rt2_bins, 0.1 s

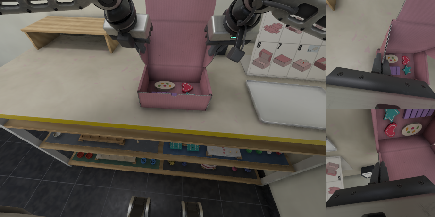R 542 -116 165, 55 11 -83, -17 98 2, 2. L 540 117 165, 55 -11 -83, -17 -98 2, 2. Base. Head 5 50. Camera 117 7 373, 64 6 -77, 9 -100 0

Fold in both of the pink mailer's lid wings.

0 127 130 127 127 126 117 254 127 125 127 130 126 139 255 128 128 128 128 128
